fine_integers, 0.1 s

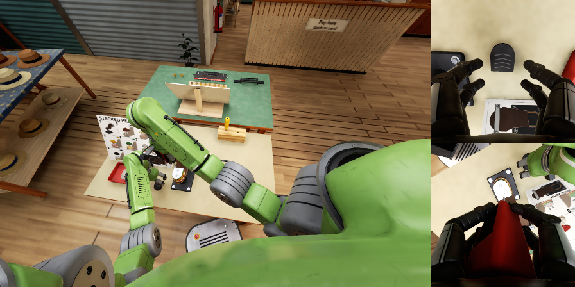R 430 85 318, 0 0 -100, 72 69 0, 20, tips 20 -18 146, 18 18 145, -18 17 145, -18 -18 146. L 453 229 55, 0 0 -100, 42 91 0, 62, tips 19 39 147, 18 -39 147, -18 -39 147, -18 39 147. Base. Camera 101 -18 858, 52 -16 -84, -28 -96 0
42994,8487,31757,12334,28851,15,1993,1972,-1829,14582,1842,1764,14504,-1842,1662,14473,-1842,-1819,14558,45297,22927,5535,6686,30687,-10,6185,1864,3867,14686,1842,-3917,14690,-1842,-3908,14676,-1842,3907,14701,0,0,0

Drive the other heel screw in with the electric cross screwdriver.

42943,8423,30697,12331,28854,7,497,1818,200,13667,1742,-1513,12719,-1842,-1448,12763,-1842,1370,12970,45235,22921,5556,6685,30683,-4,6203,1863,3889,14688,1842,-3921,14700,-1842,-3936,14679,-1842,3937,14703,1,0,1
